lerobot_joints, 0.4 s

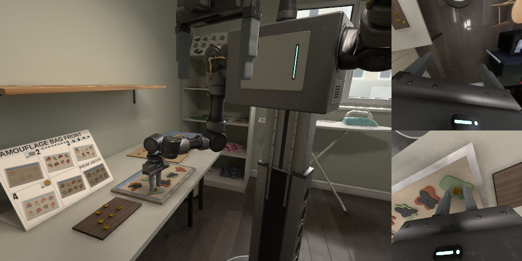R joints -10 5 15 105 46 -100 19, 300 -423 48, 0 0 -100, 98 20 0, 30. L joints 125 8 -112 84 -78 36 162, 551 99 540, 0 0 -100, 0 100 0, 110. Torso joints 879. Base. Camera 803 311 524, -70 -67 -23, -70 72 2
{"right_j1.pos": -10.0, "right_j2.pos": 4.5, "right_j3.pos": 15.2, "right_j4.pos": 105.1, "right_j5.pos": 45.9, "right_j6.pos": -99.6, "right_j7.pos": 18.8, "right_grip.pos": 27, "left_j1.pos": 125.1, "left_j2.pos": 8.1, "left_j3.pos": -112.4, "left_j4.pos": 83.6, "left_j5.pos": -77.7, "left_j6.pos": 36.3, "left_j7.pos": 162.5, "left_grip.pos": 100, "t1.pos": 878.7, "forward.pos": 0.0, "left.pos": 0.0, "turn_left.pos": 0.0}

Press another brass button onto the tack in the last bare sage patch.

{"right_j1.pos": -2.5, "right_j2.pos": 9.4, "right_j3.pos": 8.6, "right_j4.pos": 99.9, "right_j5.pos": 47.3, "right_j6.pos": -103.0, "right_j7.pos": 32.6, "right_grip.pos": 27, "left_j1.pos": 125.1, "left_j2.pos": 8.0, "left_j3.pos": -112.6, "left_j4.pos": 83.3, "left_j5.pos": -77.7, "left_j6.pos": 36.4, "left_j7.pos": 162.2, "left_grip.pos": 100, "t1.pos": 878.7, "forward.pos": 0.0, "left.pos": 0.0, "turn_left.pos": 0.0}
